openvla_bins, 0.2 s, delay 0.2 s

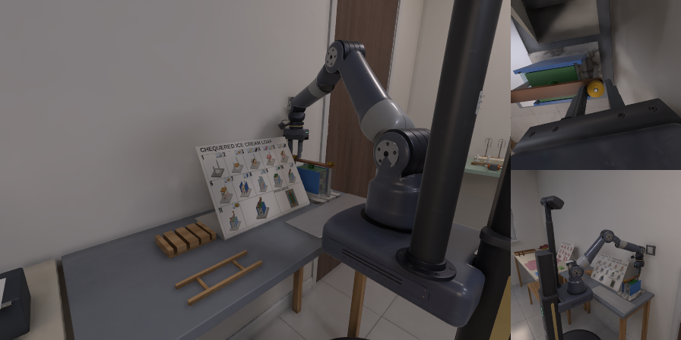R 185 -72 1124, 0 97 25, -76 -16 63, 36. Base. Camera 385, 0 -97 -25

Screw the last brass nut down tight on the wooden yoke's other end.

128 128 128 128 123 126 54 128 128 128
